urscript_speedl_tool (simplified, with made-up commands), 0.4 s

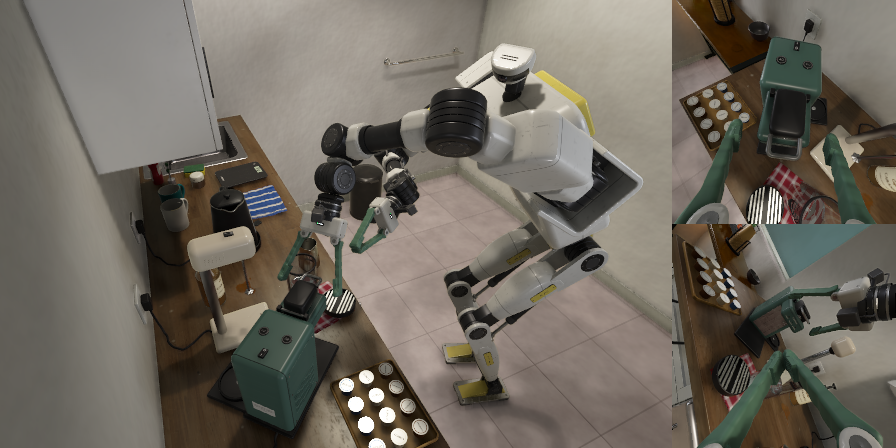R 40 726 842, -59 18 -79, -37 -92 7, 0. L -76 683 668, -25 77 -59, -92 0 39, 124. Camera 916, -1 61 79, 100 2 0

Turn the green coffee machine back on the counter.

right: speedl(in_tool([0.000, 0.000, 0.000, 0.00, 0.00, 0.00]), a=5)
right: rq_move(255)
left: speedl(in_tool([0.000, 0.000, 0.091, 0.00, 0.00, 0.00]), a=5)
left: rq_move(1)
